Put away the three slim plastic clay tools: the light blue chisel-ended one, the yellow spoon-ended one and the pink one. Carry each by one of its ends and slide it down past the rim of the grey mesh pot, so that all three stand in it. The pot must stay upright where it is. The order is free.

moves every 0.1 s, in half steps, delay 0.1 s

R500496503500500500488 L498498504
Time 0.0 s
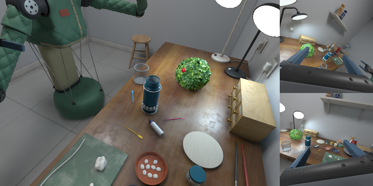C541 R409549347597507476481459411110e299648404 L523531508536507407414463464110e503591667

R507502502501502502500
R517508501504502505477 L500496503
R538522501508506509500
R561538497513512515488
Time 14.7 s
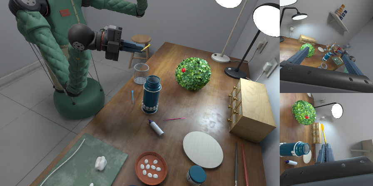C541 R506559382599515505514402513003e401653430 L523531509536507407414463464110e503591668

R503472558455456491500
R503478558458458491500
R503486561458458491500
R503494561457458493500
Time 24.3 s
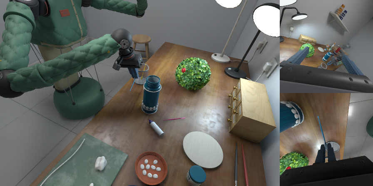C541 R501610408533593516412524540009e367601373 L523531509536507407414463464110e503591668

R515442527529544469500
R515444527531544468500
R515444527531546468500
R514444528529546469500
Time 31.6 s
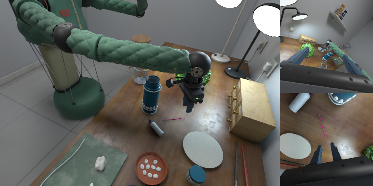C541 R557616359512599502483500599028e430559400 L523531509536507407414463464110e503590668

Re531484529
R496494501e532484533 Le502506493
Re533486535
Re533492535
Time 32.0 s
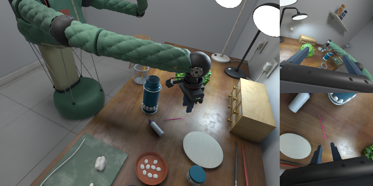C541 R557616359512599503483500599028e430551400 L523531509536507407414463464110e502590668

Re534494536
Re539496538
Re536498538
Re536502538
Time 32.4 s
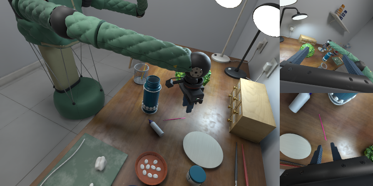C541 R557616359512599503483499599028e431544402 L523531509536507407414463464110e503591668

Re537504539
Re537510539
Re537512539
Re536516538
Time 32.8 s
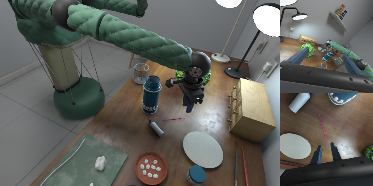C541 R557616359512599503483499599028e434538405 L523531509536507407414463464110e503591668

Re536518538
Re533524535
hold
hold
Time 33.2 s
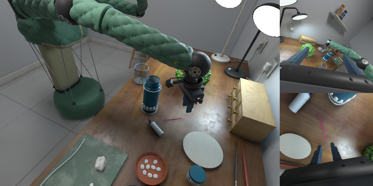C541 R557616359512599503483500599028e436533409 L523531509536507407414463464110e503591668

hold
hold
hold
R496508501
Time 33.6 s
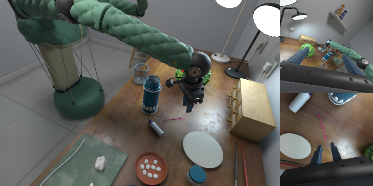C541 R557616359512599503483499599028e437533409 L523531509536507407414463464110e503591668

R497522500
R500538500498502501500
R500544500e523588517
R498546501e519588510
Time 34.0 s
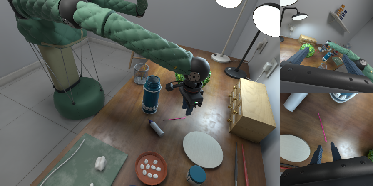C541 R558622359511599502484500599028e438537410 L523531509536507407414463464110e503591668

R493542495e517582514 Le500506494
R493532501e520574523
R494524502
R496506501
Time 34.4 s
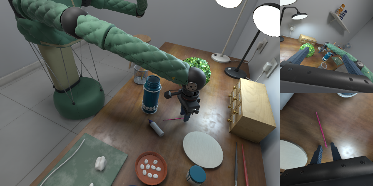C541 R558631359511599502484500599028e438547408 L523531509536507407414463464110e502591668

R493508504
hold
R494500502
R494500502500500500494
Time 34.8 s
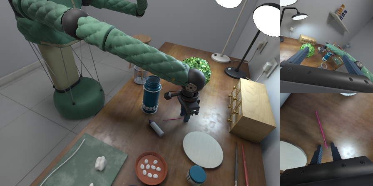C541 R558632358511599502484500599028e438549408 L523531509536507407414463464110e502590668

hold
hold
R494500502500500497494
hold
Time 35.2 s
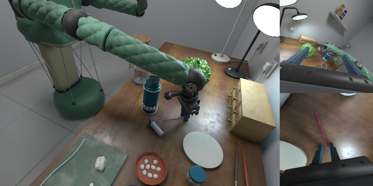C541 R558632358511599502484500599017e438549409 L523531509536507407414463464110e502590668

R494500502500500500494
R494500502
R494500502500500500497
hold
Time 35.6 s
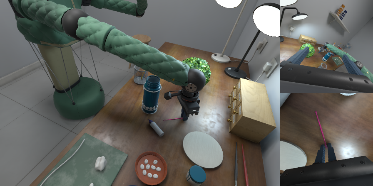C541 R558632358512599502484500599006e438549408 L523531509536507407414463464110e502590668

R494500502500500500497
hold
hold
R494500502499500498504
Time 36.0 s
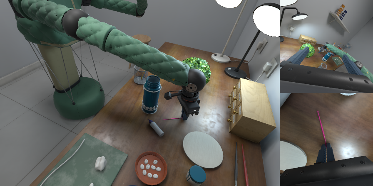C541 R558632358511599502484500599005e438549409 L523531509536507407414463464110e502590668

hold
hold
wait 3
R494484502
R494464502e511524512
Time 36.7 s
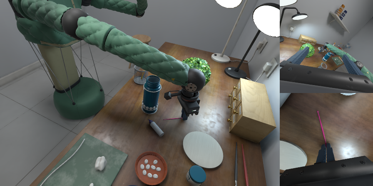C541 R558632358512599501484501599005e438549408 L523531509536507407414463464110e502590668

R493428501e505512503
R490404501e505502503
R493382501502500499500e515486514
R496376501e524476527
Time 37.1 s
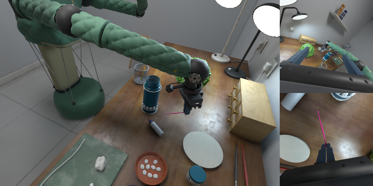C541 R558620359512599501484501599005e434544404 L523531509536507407414463464110e502590668

R498388507e527476534
R499396517500500497500
R500408543505496488500
R500414567512490477500
